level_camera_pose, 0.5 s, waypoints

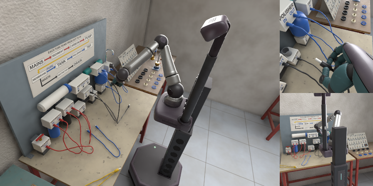R -96 839 1119, -53 85 3, 38 21 90, 0, tips 21 40 104, 18 61 107, 6 45 63, -10 44 55, -22 42 51. Base. Camera 1161, 9 62 78, 99 -14 0
R476710530447585503538521590000t500500500i500500500m500500500r500500500l500500500 B500500500

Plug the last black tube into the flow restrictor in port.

R451742527452586515536504593000t504526479i507471478 B501500500
